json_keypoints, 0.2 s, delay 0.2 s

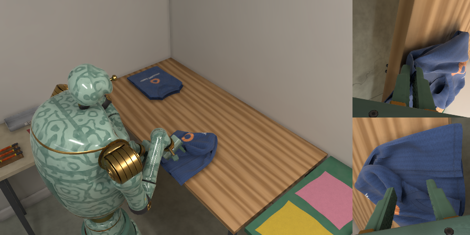R 425 -65 131, 52 0 -85, -85 0 -52, 45. L 396 101 28, 76 0 -65, 65 1 76, 6. Base. Camera -234 -895 1245, 47 61 -64, 78 -62 -2
{"right": {"points": [362.1, -64.1, 233.1, 452.8, -64.5, 148.0, 397.1, -64.5, 113.7]}, "left": {"points": [304.6, 100.8, 105.8, 404.4, 100.7, 37.9, 387.3, 100.5, 17.9]}, "base": [0.0, 0.0, 0.000]}

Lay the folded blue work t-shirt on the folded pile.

{"right": {"points": [417.4, -41.2, 238.0, 501.4, -41.4, 146.3, 443.2, -41.1, 116.3]}, "left": {"points": [304.4, 100.8, 106.0, 404.3, 100.6, 38.2, 386.9, 100.5, 17.9]}}
